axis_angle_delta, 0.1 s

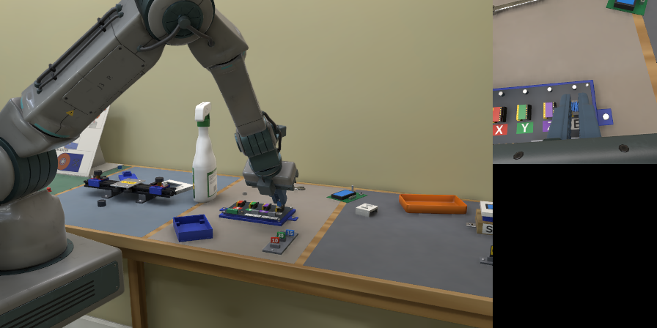R 570 -220 44, 63 11 -77, 16 -99 0, 8. Base. Camera -357 -737 382, 81 53 -23, 55 -84 -1

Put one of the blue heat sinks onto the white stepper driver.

position: 0.1 0.1 -0.9; rotation: -0.76 0.62 -0.19 0.1; gripper: 0.0
base: 0.0 0.0 0.0
